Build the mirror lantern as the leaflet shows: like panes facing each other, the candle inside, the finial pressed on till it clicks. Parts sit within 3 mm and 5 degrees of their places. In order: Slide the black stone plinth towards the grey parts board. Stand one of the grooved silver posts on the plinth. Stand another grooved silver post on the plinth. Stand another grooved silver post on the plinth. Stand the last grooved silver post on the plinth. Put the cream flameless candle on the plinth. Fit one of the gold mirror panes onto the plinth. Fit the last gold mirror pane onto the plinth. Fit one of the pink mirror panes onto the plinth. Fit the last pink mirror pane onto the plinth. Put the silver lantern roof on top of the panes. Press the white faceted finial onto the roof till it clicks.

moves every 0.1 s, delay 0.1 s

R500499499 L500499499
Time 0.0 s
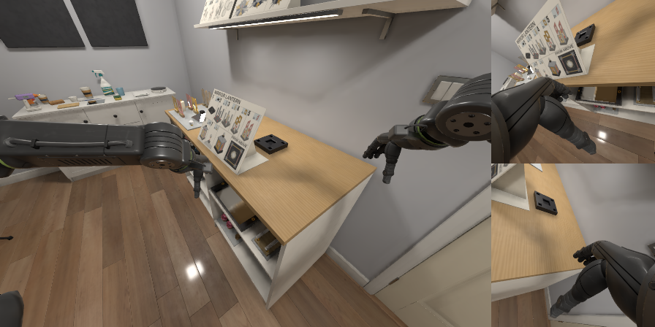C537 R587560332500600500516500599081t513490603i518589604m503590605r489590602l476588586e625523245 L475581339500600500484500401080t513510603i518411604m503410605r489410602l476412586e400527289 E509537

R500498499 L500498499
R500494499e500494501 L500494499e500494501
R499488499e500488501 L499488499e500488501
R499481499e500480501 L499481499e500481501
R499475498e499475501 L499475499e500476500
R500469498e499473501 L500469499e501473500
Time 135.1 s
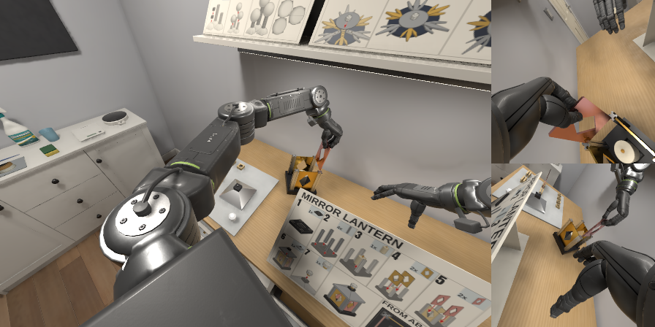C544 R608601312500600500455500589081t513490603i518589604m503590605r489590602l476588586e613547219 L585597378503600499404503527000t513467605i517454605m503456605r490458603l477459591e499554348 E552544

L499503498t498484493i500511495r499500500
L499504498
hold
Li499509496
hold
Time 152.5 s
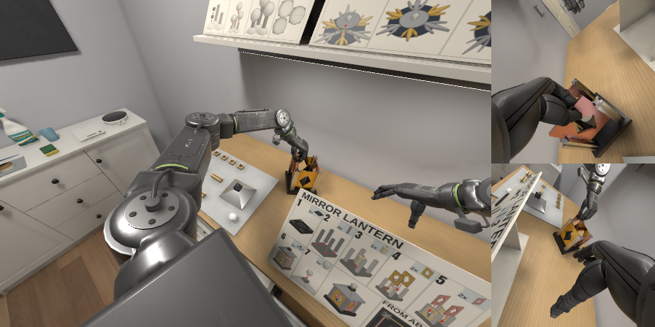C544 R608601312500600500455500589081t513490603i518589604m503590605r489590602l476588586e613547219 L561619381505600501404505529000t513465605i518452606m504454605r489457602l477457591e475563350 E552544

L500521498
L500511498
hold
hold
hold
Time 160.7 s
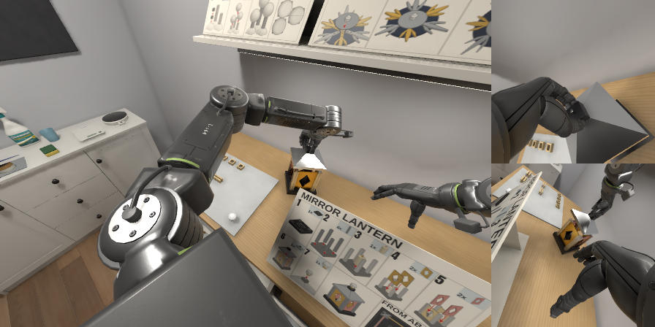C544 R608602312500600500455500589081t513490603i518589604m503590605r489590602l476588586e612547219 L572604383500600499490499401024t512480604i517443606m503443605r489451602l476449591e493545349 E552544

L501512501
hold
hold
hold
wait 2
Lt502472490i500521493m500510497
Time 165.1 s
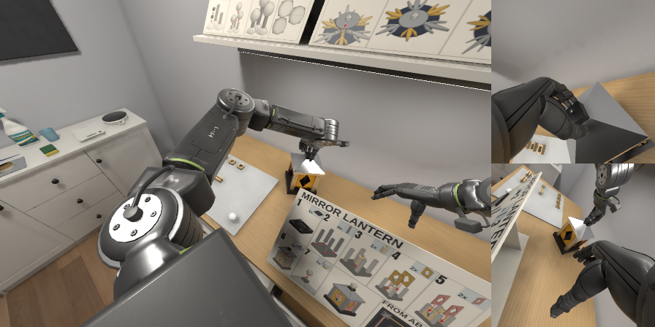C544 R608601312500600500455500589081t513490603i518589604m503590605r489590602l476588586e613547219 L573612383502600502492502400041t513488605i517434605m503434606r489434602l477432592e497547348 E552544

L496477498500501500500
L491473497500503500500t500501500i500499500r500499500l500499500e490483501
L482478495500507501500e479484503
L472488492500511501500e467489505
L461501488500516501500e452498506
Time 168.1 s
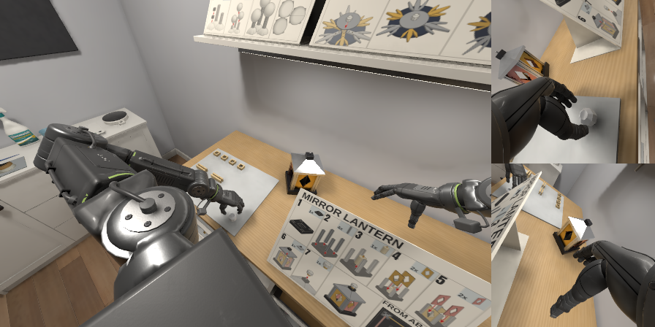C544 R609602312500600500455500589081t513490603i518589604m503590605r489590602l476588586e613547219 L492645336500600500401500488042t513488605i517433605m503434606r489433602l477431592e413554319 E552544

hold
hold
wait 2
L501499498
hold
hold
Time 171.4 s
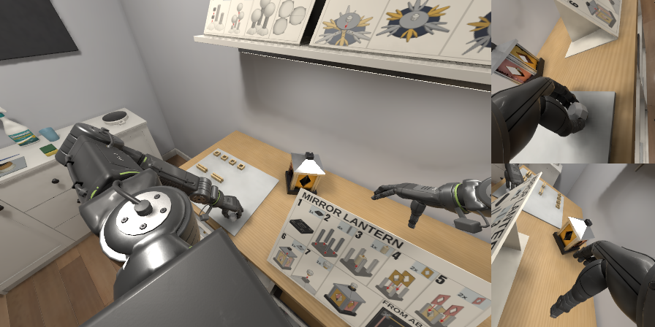C544 R609601312500600500455500589081t513490603i518589604m503590605r489590602l476588586e613547219 L492654336500600500401500487022t512477604i519442606m504443605r489449602l477447592e418557324 E552544

L500485499i498520494m500510497
Re499501501 L503474503t504473489i499520493e500480500
L506464509500501500500t505472489i498521493
L513462522t505470487m501510496
L520465534500503500500
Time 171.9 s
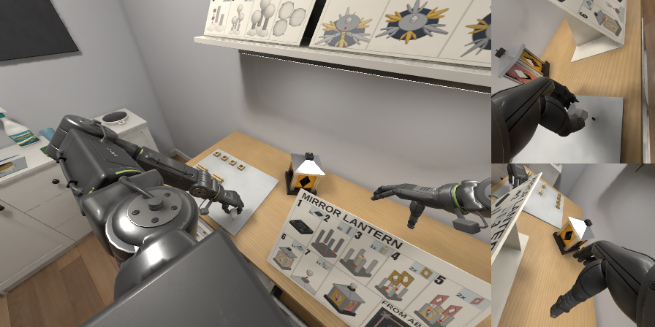C544 R609602312500600500455500589081t513490603i518589604m503590605r489590602l476588586e613548219 L493645338500600500401500487022t512478604i518442606m503444605r489450602l477448592e417552324 E552544

L527469544500503500500i499522492e513500514
L532470548500504500500
L535470549500504499500
L538469548501504499500
L540469545501504499500
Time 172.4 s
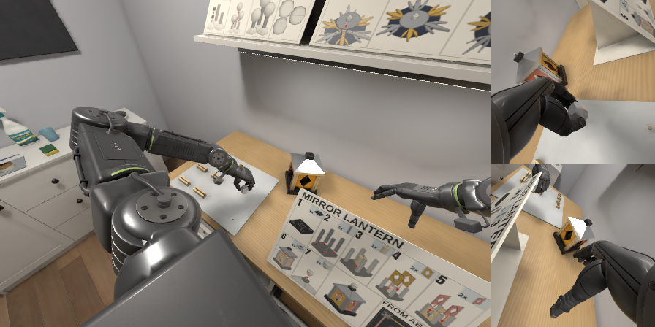C544 R609601312500600500455500589081t513490603i518589604m503590605r489590602l476588586e613548219 L505631357500600500400499493022t514477604i516442606m504444605r489450602l477448592e423550330 E552544

L543469542501504500500
L547469538501504500500
L550469534501504500500t502471488
L553469529501504500500
L556469524501504500500
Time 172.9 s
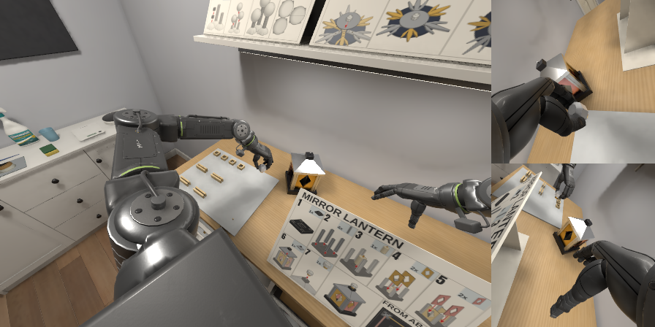C544 R609601312500600500455500589081t513490603i518589604m503590605r489590602l476588586e613548219 L525619375500600500400500499022t514477604i516442606m504444605r489450602l477448592e437555341 E552544

L558469518501503500500e553503521
L560470513501503499500
L561471509501503500500
L562472505501504500500
L561473503501504500500
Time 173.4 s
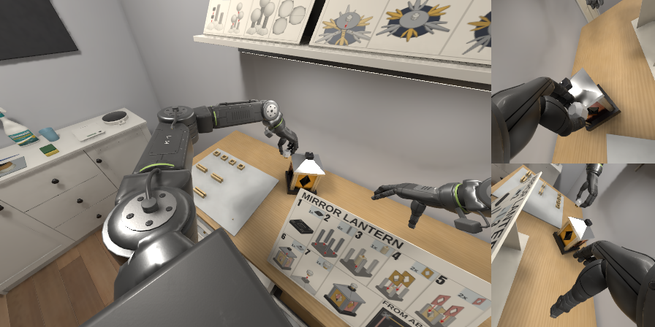C544 R608601312500600500455500589081t513490603i518589604m503590605r489590602l476588586e613548219 L550606382500600499400500505022t513477604i516442606m504444605r489450602l477448592e460557349 E552544

L557475501
L547481499501502500500
L536489498501502500500
L522499498t501471488
L511507499
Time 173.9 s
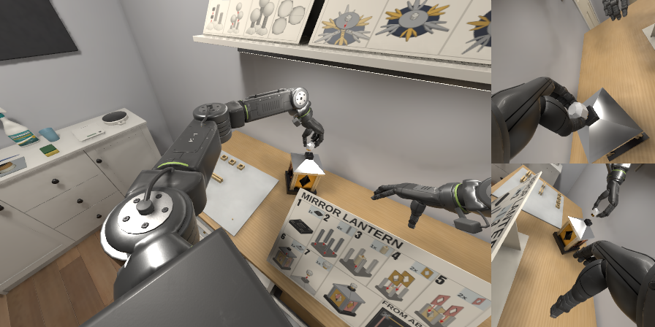C544 R608602312500600500455500589081t513490603i518589604m503590605r489590602l476588586e613547219 L571598383499600499400500510022t513477604i516442606m504444605r489450602l477448592e482556351 E552544

L503508499
hold
hold
hold
hold
hold
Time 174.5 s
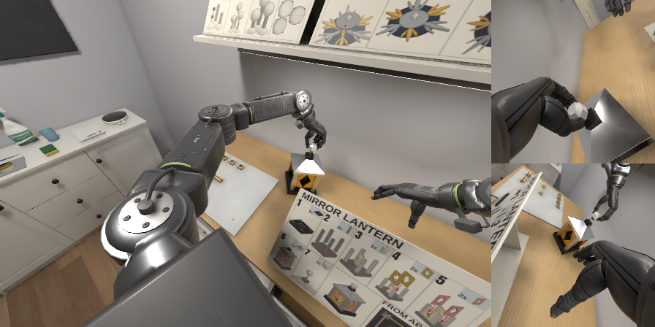C544 R608601312500600500455500589081t513490603i518589604m503590605r489590602l476588586e613547219 L573600383500600500400500510022t512477604i516442606m503444605r489450602l477448592e486557350 E552544

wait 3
L498500497501498498500
L498501497501497497500
L498502497501495497500
L498502498500495497500e496500501
L499502499
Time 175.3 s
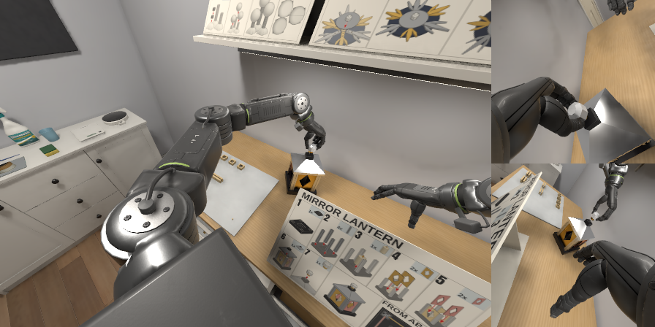C544 R608601312500600500455500589081t513490603i518589604m503590605r489590602l476588586e613548219 L573601383502600501400502506022t512477604i516442606m503444605r489450602l477448592e483558351 E552544

L499501499
L500502498
Lm500511495
L500502498
L500502498
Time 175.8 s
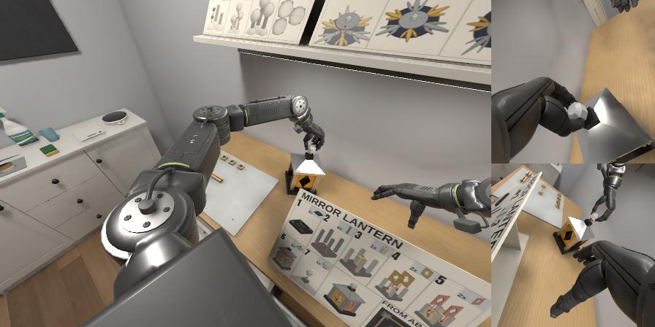C544 R608602312500600500455500589081t513490603i518589604m503590605r489590602l476588586e613548219 L573603383504600501400504504022t511477604i516442606m503444605r489450602l477448592e482558351 E552544

L499503498
L499502498
L499501498
L500500498
hold
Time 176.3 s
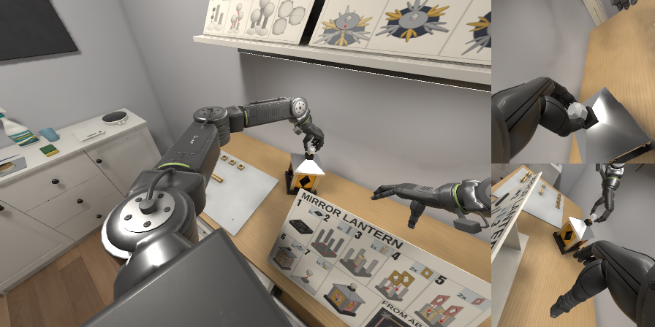C544 R608602312500600500455500589081t513490603i518589604m503590605r489590602l476588586e613548219 L572604383504600501400504504022t511477604i516442606m502444605r489450602l477448592e482558351 E552544

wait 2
L500500498
L500501498499500500500
L499504499
L499506499
L499509498
L499512498500500501500
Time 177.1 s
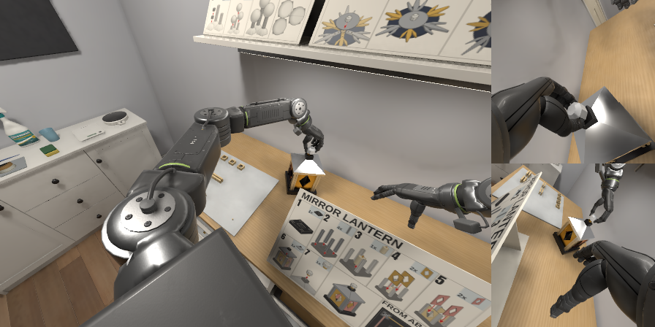C544 R608602312500600500455500589081t513490603i518589604m503590605r489590602l476588586e613548219 L573605383504600500400504504021t511477604i516442606m502444605r489450602l477448592e482559351 E552544

hold
hold
L500506500t505469487i501520493m502509497
L499502499
L499498499
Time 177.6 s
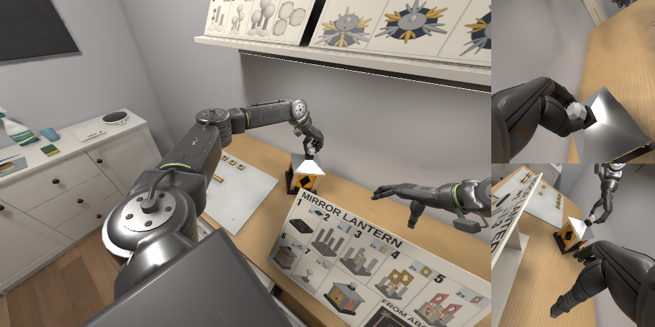C544 R609602312500600500455500589081t513490603i518589604m503590605r489590602l476588586e613548220 L573606384504600500400504504021t511477604i516442606m502444605r489450602l477448592e484560352 E552544

L499495499
hold
hold
hold
L499497497
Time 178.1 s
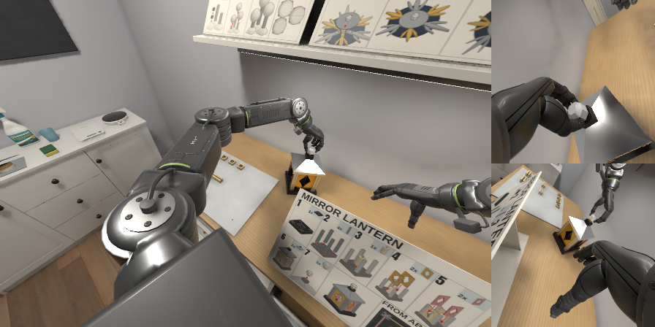C544 R608602312500600499455500589081t513490603i518589604m503590605r489590602l476588586e613548219 L572605383503600500400503504022t512477604i518442606m504444605r489450602l477448592e482559350 E552544

hold
hold
L500501498
L500502498t504476492i499516496m500508498
L499502498t501492498i500505499m500503499
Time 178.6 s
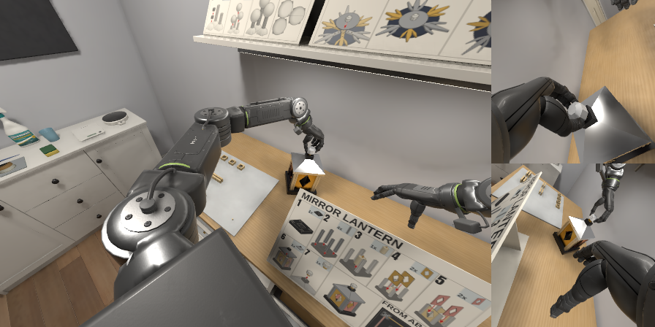C544 R608602312500600500455500589081t513490603i518589604m503590605r489590602l476588586e613548219 L573605383503600500400503504022t512477604i518442606m504444605r489450602l477448592e482559351 E552544

Lt500501500i500499500m500499500r500499500l500499500
Lt500501500i500499500r500498500l500498500
Lt500502500i500499500m500498500r500497500l500497500
L500500498t500502500i500498500m500498500r500497500l500497500
Lt500506500i500495500m500494500r500493500l500493500
Lt501511500i499490499m500489500r500485500l500489500
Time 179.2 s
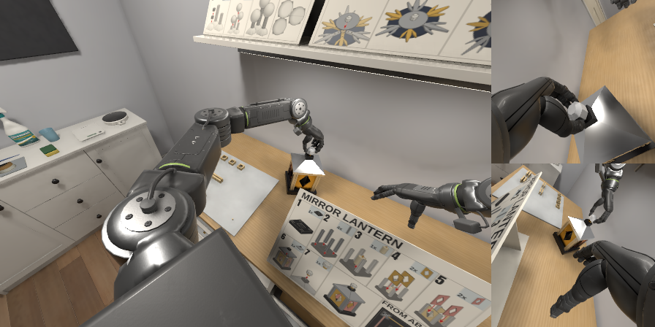C544 R608602312500600500455500589081t513490603i518589604m503590605r489590602l476588586e613548219 L572605383503600500400503504027t511480604i519439606m503441605r489447602l477445592e483559351 E552544

Lt501510500i499492499r500487500l499485500
Li499496499r500489500l500489500
Ll500493500
hold
L499498498
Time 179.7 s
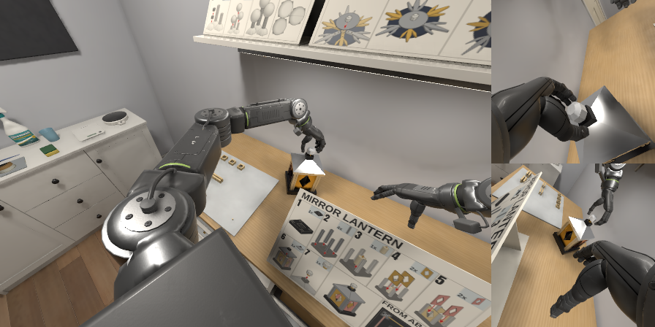C544 R608602312500600500455500589081t513490603i518589604m503590605r489590602l476588586e613548219 L573605383503600500400503504048t512491604i517431605m503430606r489431602l477428592e483559351 E552544

L499492498
L499484498
L498472498
L494464497e496483501
L483466495
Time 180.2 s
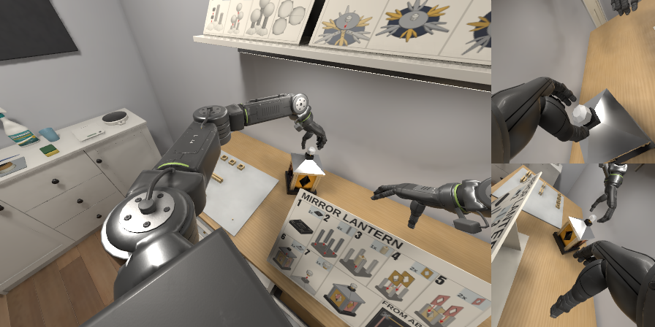C544 R608602312500600500455500589081t513490603i518589604m503590605r489590602l476588586e613548219 L572599383503600500400503504048t512491604i517431605m503430605r489430602l477428592e482558351 E552544

L470475492
L454486489
L442494486
L436498485
L439500486
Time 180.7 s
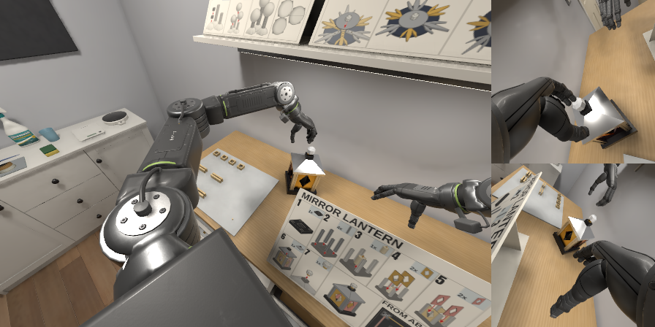C544 R608601312500600500455500589081t513490603i518589604m503590605r489590602l476588586e613548219 L556591380504600500400504504048t512491604i517431605m503430605r489430602l477428592e467553351 E552544

L452500488
L467500491
L482500494
hold
hold
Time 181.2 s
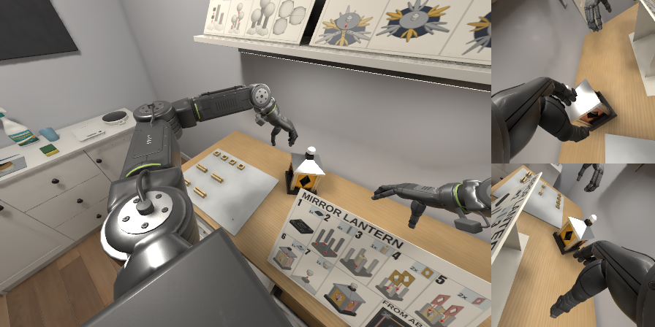C544 R609601312500600500455500589081t513490603i518589604m503590605r489590602l476588586e613548219 L540591376503600500400503504048t512491604i517431605m503430605r489430602l477428592e449553347 E552544

hold
hold
hold
hold
hold
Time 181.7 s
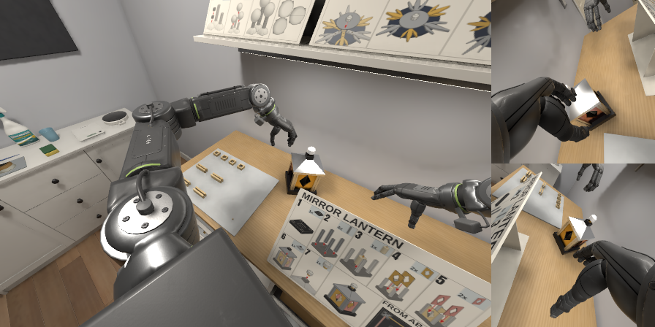C544 R608602312500600500455500589081t513490603i518589604m503590605r489590602l476588586e613548219 L539591376503600500400503504048t512491604i517431605m503430605r489430602l477428592e448553346 E552544

hold
hold
hold
hold
hold
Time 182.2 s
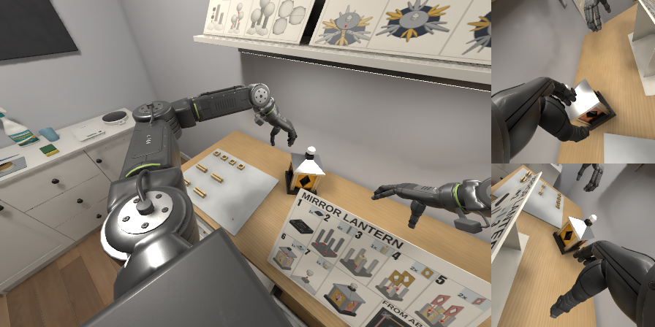C544 R608602312500600500455500589081t513490603i518589604m503590605r489590602l476588586e613548219 L539591376503600500400503504048t512491604i517431605m503430605r489430602l477428592e448553346 E552544

done
